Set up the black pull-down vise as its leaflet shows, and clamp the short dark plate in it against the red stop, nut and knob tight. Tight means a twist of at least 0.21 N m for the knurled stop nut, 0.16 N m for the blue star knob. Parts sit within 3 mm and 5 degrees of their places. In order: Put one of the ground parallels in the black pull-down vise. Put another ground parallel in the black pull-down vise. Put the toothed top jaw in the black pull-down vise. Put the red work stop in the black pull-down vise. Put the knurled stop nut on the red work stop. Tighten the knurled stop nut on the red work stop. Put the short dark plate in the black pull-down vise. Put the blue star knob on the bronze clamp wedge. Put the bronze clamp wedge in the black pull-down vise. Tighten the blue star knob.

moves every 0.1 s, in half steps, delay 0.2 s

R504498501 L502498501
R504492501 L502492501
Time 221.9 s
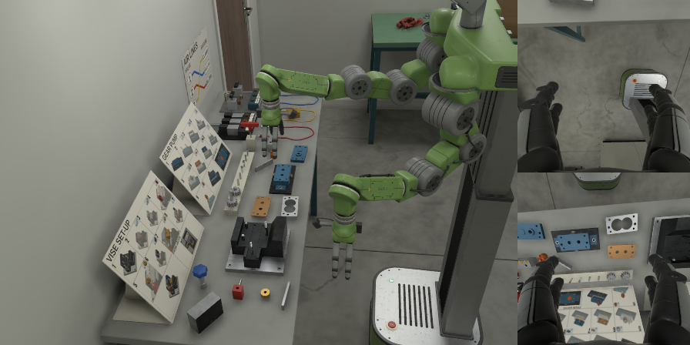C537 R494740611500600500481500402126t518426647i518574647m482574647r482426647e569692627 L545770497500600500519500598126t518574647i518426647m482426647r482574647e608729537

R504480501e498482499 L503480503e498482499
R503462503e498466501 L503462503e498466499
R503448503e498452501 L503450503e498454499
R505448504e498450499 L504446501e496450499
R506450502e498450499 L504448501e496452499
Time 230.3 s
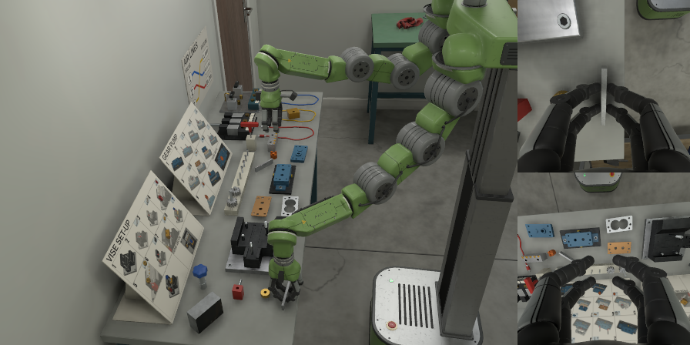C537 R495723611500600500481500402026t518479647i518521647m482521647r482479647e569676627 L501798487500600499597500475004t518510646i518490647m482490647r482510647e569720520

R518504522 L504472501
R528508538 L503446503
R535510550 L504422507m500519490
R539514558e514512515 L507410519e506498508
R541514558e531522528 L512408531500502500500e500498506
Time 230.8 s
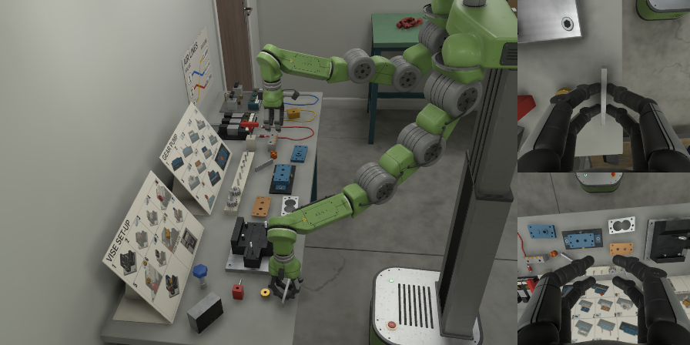C537 R497724615500600500481500402026t518479647i518521647m482521647r482479647e572679630 L501793486500600499597500475003t518509646i518490646m482491647r482509646e571720521

R541514558 L516420544501506498500
R540514556 L520436554502506499500
R540514556 L523458563502506499500
R539514558 L524470568501508498500
R538514555 L524482568501508498500
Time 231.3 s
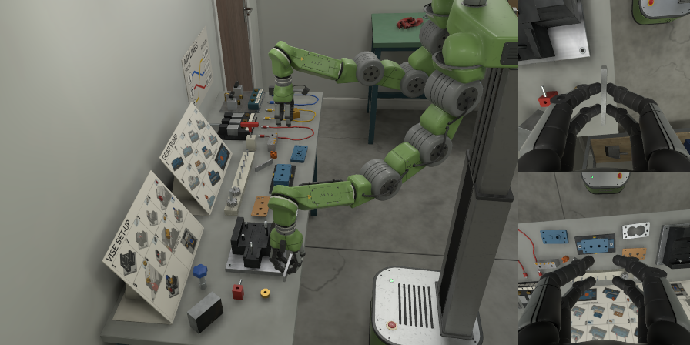C537 R507728629500600500481500402026t518479647i518521647m482521647r482479647e582685637 L504773495499600499596500472003t518509646i518490646m482491646r482509646e575721526

R538514555 L522490565501506498500
R538514555 L522494565502506499500
R540514556 L522496565502508499500
R540514556 L523496563500508500500
R538514555 L524496561500506500500
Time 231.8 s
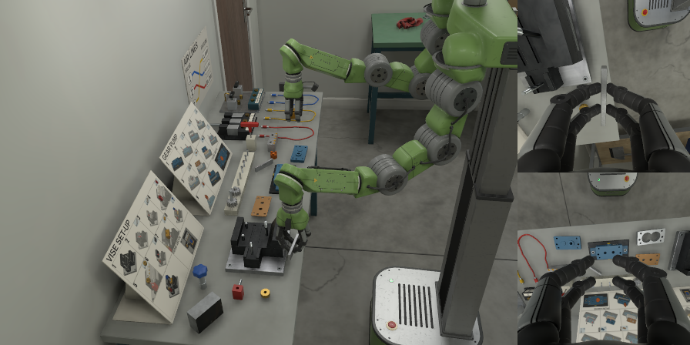C537 R517732645500600500481500402026t518479647i518521647m482521647r482479647e593691645 L509769513500600500594500466003t518509646i518490646m482491646r482509646e583724535

R538514555 L523496563500506500500
R538514555e514504510 L523496563502506499500e518510522
R538514555 L521496563502508499500
R538514555500500500500 L520498560500508500500
R540514556 L519498549
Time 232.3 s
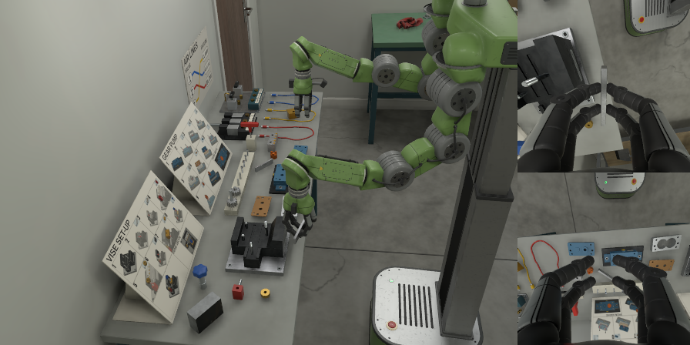C537 R525735657500600500481500402026t518479647i518521647m482521647r482479647e599693649 L514769528500600500592500461003t518509646i518490646m482491646r482509646e588725541

R540514556 L514498536500504500500
R538514553 L509496519502502499500
R538514553
R538514553
R538514553
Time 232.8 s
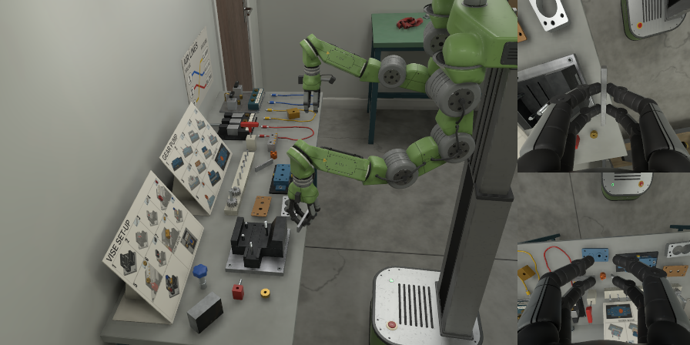C537 R535739673500600500481500402026t518479647i518521647m482521647r482479647e608698654 L518768539500600500590500457003t518509646i518490646m482491646r482509646e592726544

R538514553
R538514555
R538514555
R538514553
R538514553
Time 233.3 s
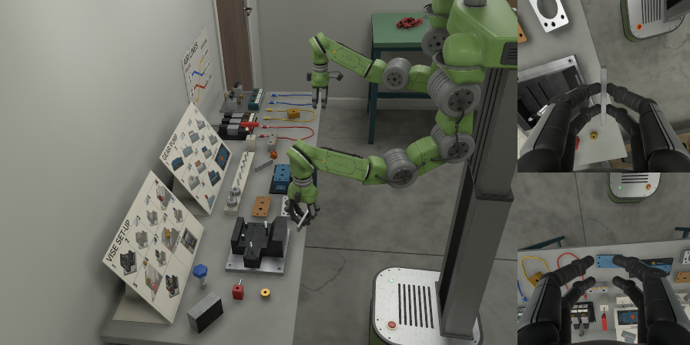C537 R543743686500600500481500402026t518479647i518521647m482521647r482479647e612701657 L517769539500600500590500457003t518509646i518490646m482491646r482509646e592726544

R538512553
R538514553
R537514553
R531510545
R522506532
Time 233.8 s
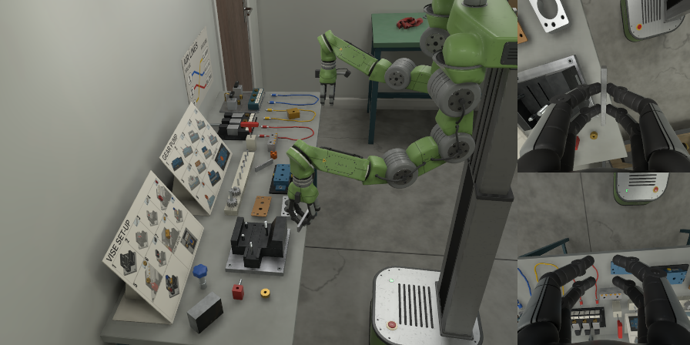C537 R553747700500600499481499402026t518479647i518521647m482521647r482479647e616703660 L517769539500600500590500457003t518509646i518490646m482491646r482509646e592726544

R514504515
R507500504
hold
hold
hold
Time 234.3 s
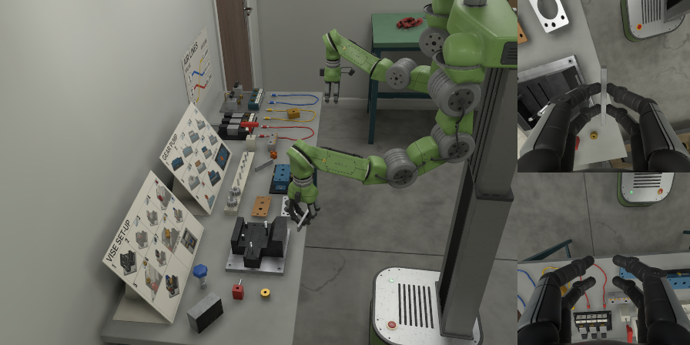C537 R557749707500600500481500402026t518479647i518521647m482521647r482479647e617704662 L517768539500600500590500457003t518509646i518490646m482491646r482509646e592726544

hold
R501500498 L502498499
L501500498
hold
R501498498
hold
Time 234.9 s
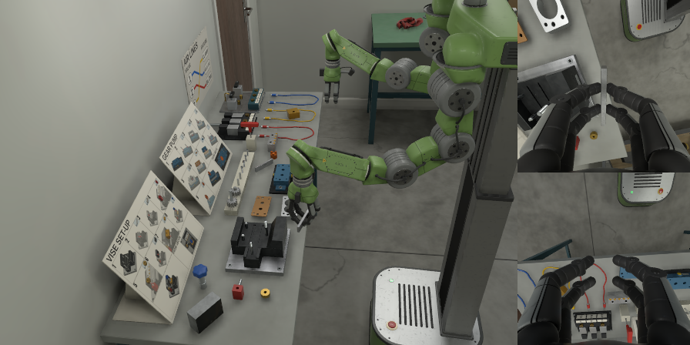C537 R557749707500600500481500402026t518479647i518521647m482521647r482479647e617704662 L517769539500600500590500457003t518509646i518490646m482491646r482509646e592726544

hold
B502501501
B507506505
B516512510
B525520516
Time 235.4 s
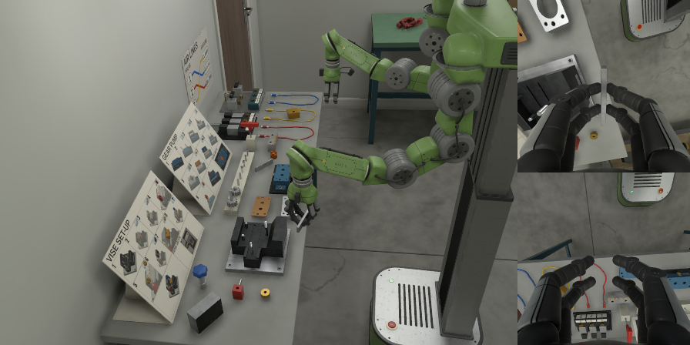C537 R556749707500600500482500402026t518479647i518521647m482521647r482479647e616704661 L517769539500600500590500457003t518509646i518490646m482491646r482509646e591726543

B533526522
L492506491 B540533527
B546537531
B550541534
B553543536
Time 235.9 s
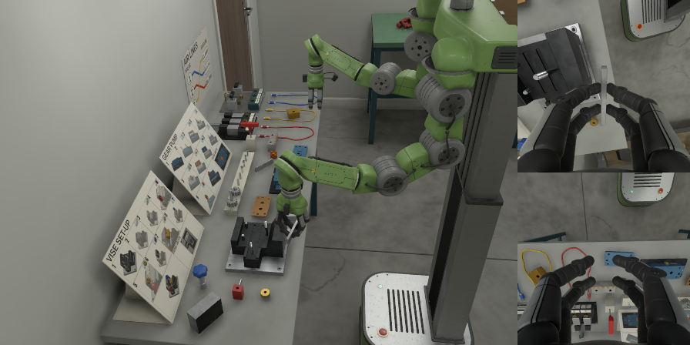C537 R530749690500600500489500401026t518479647i518521647m482521647r482479647e590704647 L504769519500600500593500464003t518509646i518490646m482491646r482509646e575726527

B554544536
B554544536
B552543535
B548540533
B543535530
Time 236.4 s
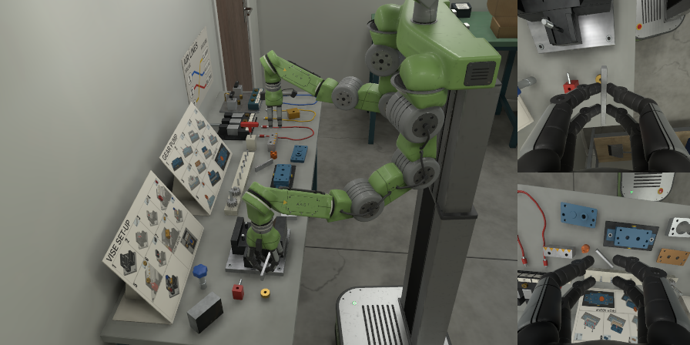C537 R488749655500600500502500400026t518479647i518521647m482521647r482479647e553704621 L483769483500600500597500476003t518509646i518490646m482491646r482509646e553726500

B537530525
R509498505 B531524520
B522517515
B513510509
hold
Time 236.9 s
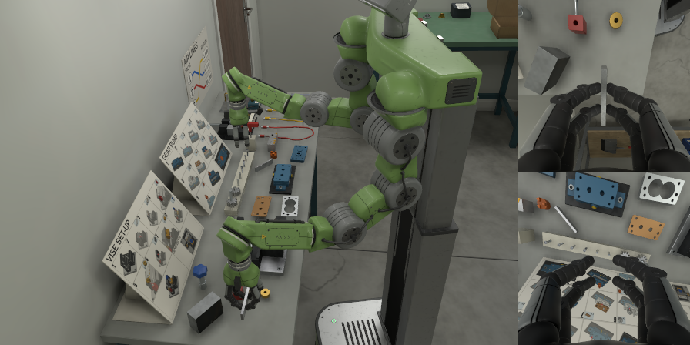C537 R462749628500600500510500401026t518479647i518521647m482521647r482479647e534704603 L472769456500600501599500484003t518509646i518490646m482491646r482509646e543726483

hold
hold
hold
hold
hold
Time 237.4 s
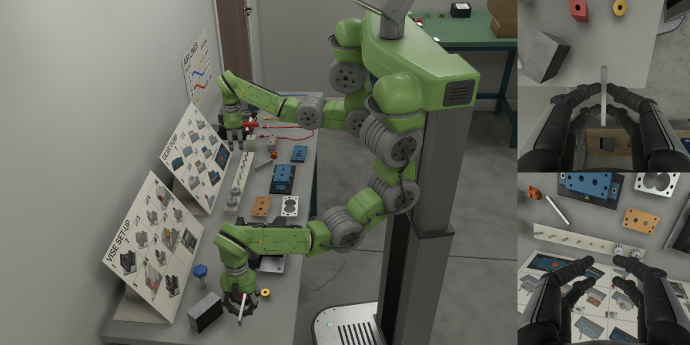C537 R459749624500600500512500401026t518479647i518521647m482521647r482479647e530704599 L472768452500600500599500486003t518509646i518490646m482491646r482509646e541726480

hold
hold
hold
hold
L502498513
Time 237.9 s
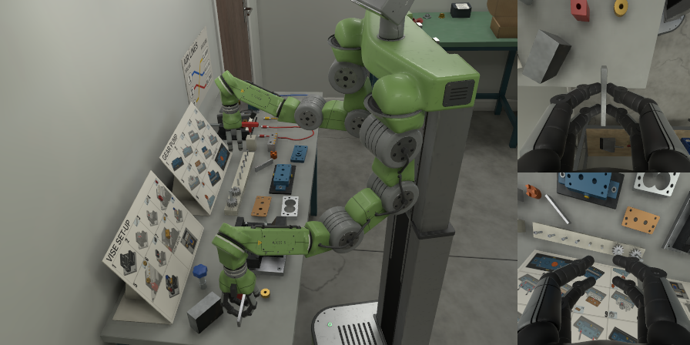C537 R458749624500600500512500401026t518479647i518521647m482521647r482479647e529704600 L471769452500600501599500486003t518509646i518490646m482491646r482509646e541726479

L498498529
L494500555
L493500579
L492500598
L491498608
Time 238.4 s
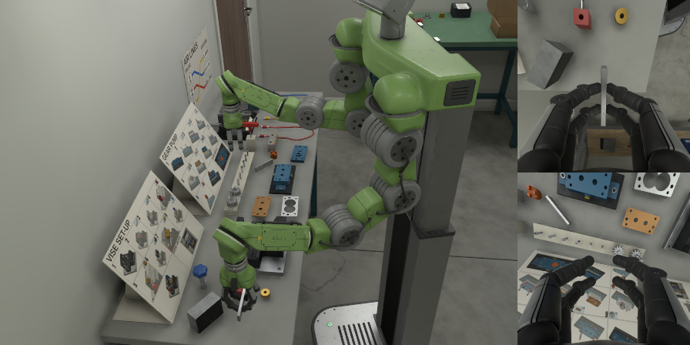C537 R458749624500600500512500401026t518479647i518521647m482521647r482479647e529704600 L470769458500600500599500486003t518509646i518490646m482491646r482509646e541726482

L490498610
L490500610
L488500609i500518491e491498531
L488500609e486498531
L490500610e484496533
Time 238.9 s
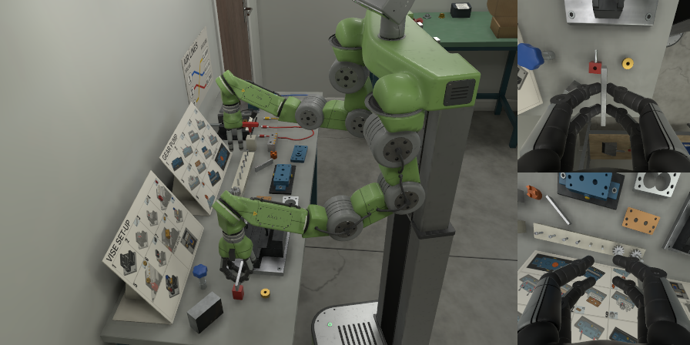C537 R458749624500600500512500401026t518479647i518521647m482521647r482479647e529704600 L467769488500600500599500486003t518509646i518490646m482491646r482509646e542725491

L490498610e482492534
L495498609e481490536
L497498608e480490538
L503498609e482490539
L510500607e486492540
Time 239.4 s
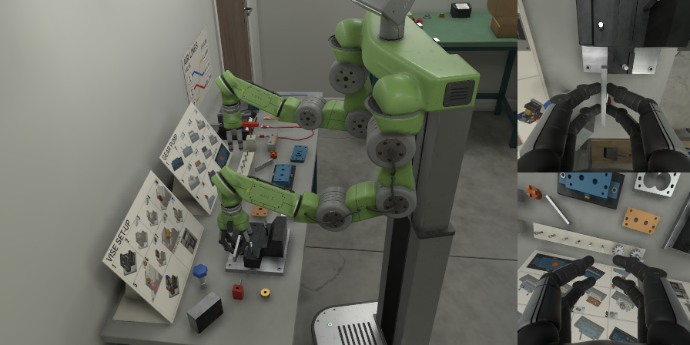C537 R458749624500600500512500401026t518479647i518521647m482521647r482479647e529704600 L464770513500600500599500486003t518509646i518490646m482491646r482509646e538723498

L532502597e505496533
L551510582e522504523
L551530553e528516510
L538550528
L520550510
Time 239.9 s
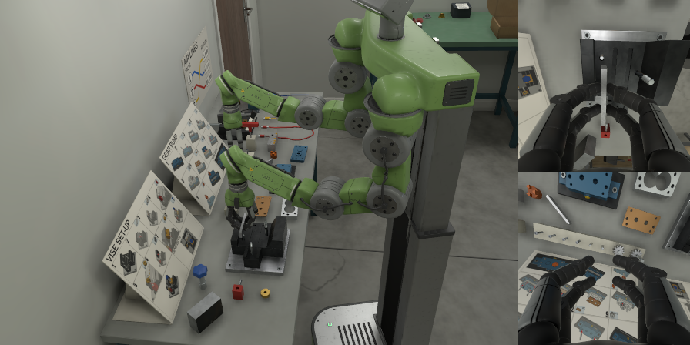C537 R458749624500600500512500401026t518479647i518521647m482521647r482479647e529704600 L470771542500600500599500486003t518509646i518490646m482491646r482509646e539723507

L508536500
L502518499
hold
L502498499
hold
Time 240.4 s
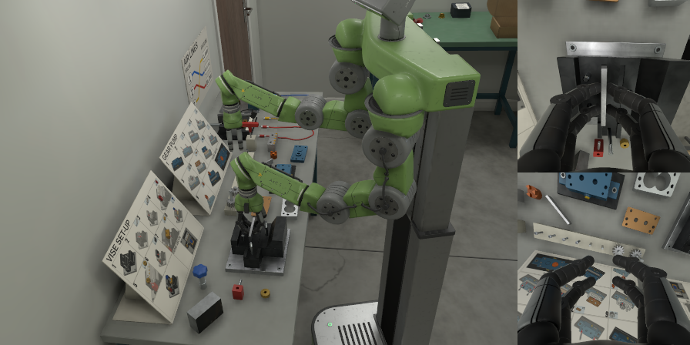C537 R458749624500600500512500401026t518479647i518521647m482521647r482479647e529704600 L474781544500600500599500486003t518509646i518490646m482491646r482509646e541727507

hold
hold
L501498496
hold
L501498496
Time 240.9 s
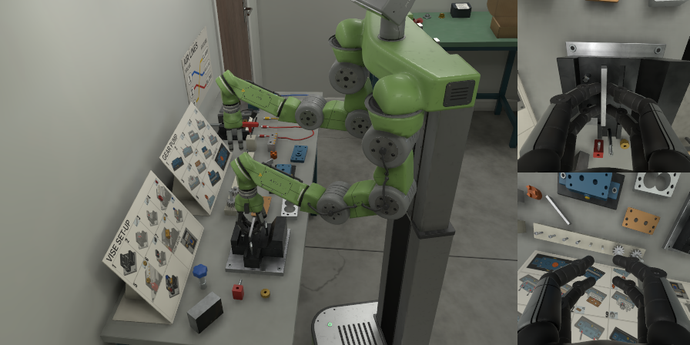C537 R458749624500600500512500401026t518479647i518521647m482521647r482479647e529704600 L474781544500600500599500486003t518509646i518490646m482491646r482509646e541727507

L503498497
hold
hold
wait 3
L502502499
L502504501
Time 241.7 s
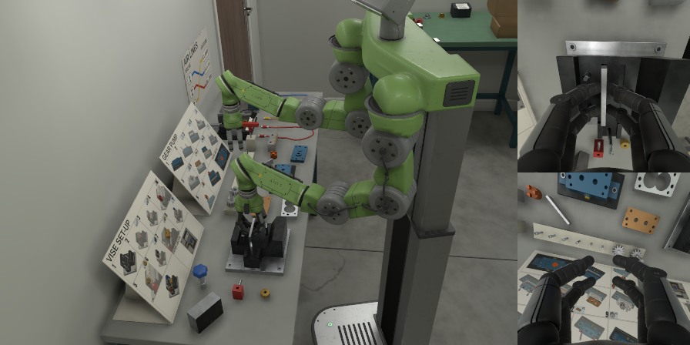C537 R458749624500600500512500401026t518479647i518521647m482521647r482479647e529704600 L474781544500600500599500486003t518509646i518490646m482491646r482509646e541727507

L502506501
L502504499
L503504497
L502504499
L502504499
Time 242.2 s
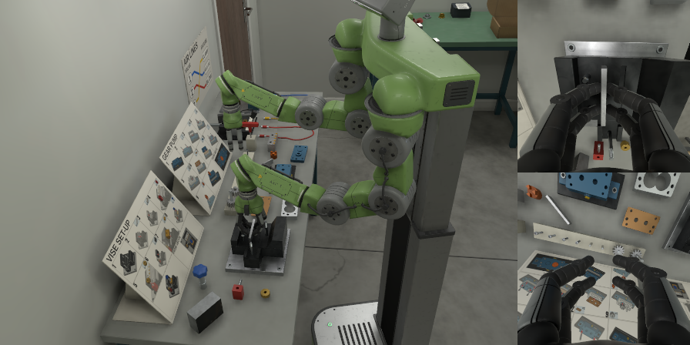C537 R458749624500600500512500401026t518479647i518521647m482521647r482479647e529704600 L474783544500600500599500486003t518509646i518490646m482491646r482509646e541727507

L501502498
L501502498
L502502499
L502502499
L502502499
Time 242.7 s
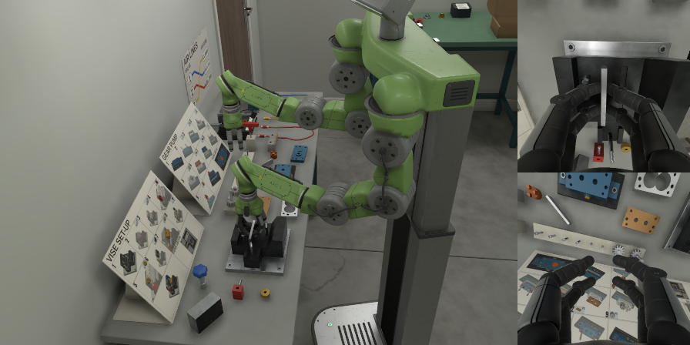C537 R458749624500600500512500401026t518479647i518521647m482521647r482479647e529704600 L474784544500600500599500486003t518509646i518490646m482491646r482509646e541728507

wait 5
L502500499t500493497i500509496m500510495r500490495
Lt500501500i500501500m500501500r500499500
Li500499500m500499500r500501500
Lt500502500i500499500m500499500r500501500
Lt500502500i500498500m500498500r500502500
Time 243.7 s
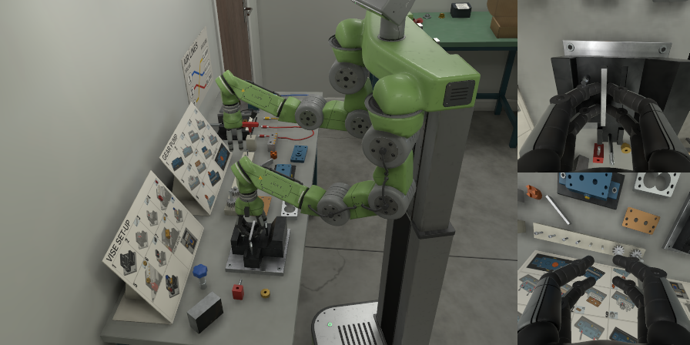C537 R458749624500600500512500401026t518479647i518521647m482521647r482479647e529704600 L474784544500600500599500486004t518510646i518490646m482490646r482510646e542728507

Lt500502500i500497500m500497500r500502500
Lt500504500i500494500m500494500r500505500
Lt500504500i500493500m500493500
Li500493500
Li500493501m500495500
